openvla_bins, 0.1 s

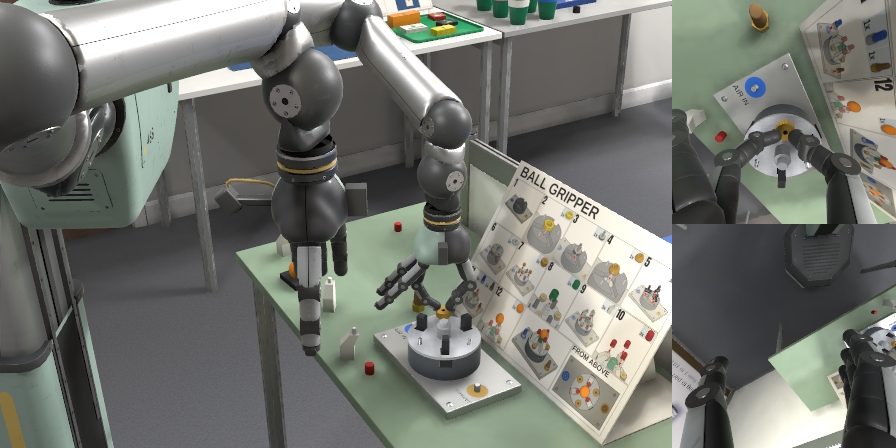R -21 79 935, 5 89 46, 5 -46 88, 126, tips 0 -75 145, 23 74 147, 0 74 147, -23 74 147. L 178 132 1465, 5 90 44, 99 -1 -10, 7, tips 0 14 144, 23 -102 129, 0 -10 144, -23 -103 129. Base. Camera 897, -4 -89 -46

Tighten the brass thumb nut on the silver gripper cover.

128 128 128 128 128 128 255 128 128 128 128 128 128 128 128 128 128 128 128 128 127 128 129 158 142 17 128 125 127 128 129 129 128 131 126 128 128 128 128 128 128
